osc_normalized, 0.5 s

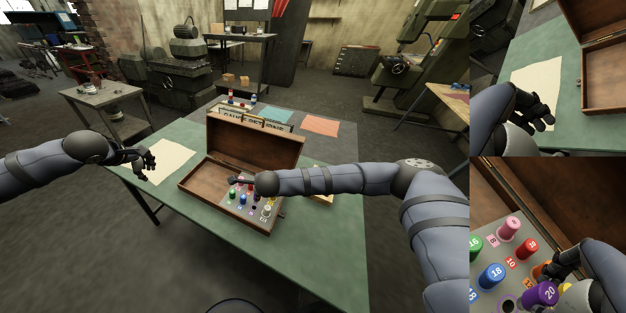R 503 -91 146, -1 0 -100, 99 -17 0, 22, tips 15 28 124, 24 64 126, 6 64 125, -10 42 56, -22 42 51. L 501 303 274, 0 0 -100, -100 0 0, 34, tips 15 -22 124, 21 -72 125, 4 -71 125, -13 -73 122, -28 -74 109. Base. Head 0 42. Camera 134 1 679, 74 0 -67, 0 -100 0

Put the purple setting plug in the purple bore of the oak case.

[0.003, 0.032, -0.177, 0.000, 0.000, 0.000, 0.86, 0.000, 0.000, 0.000, 0.000, 0.000, 0.000, 0.000, 0.000, 0.000, 0.000, 0.000, 0.000, 0.000, 0.000, 0.000, 0.000, 0.000, 0.000, 0.000, 0.000, 0.000, 0.29, 0.000, 0.000, 0.000, 0.000, 0.000, 0.000, 0.000, 0.000, 0.000, 0.000, 0.000, 0.000, 0.000, 0.000, 0.000, 0.000, 0.000, 0.000, 0.000, 0.000]
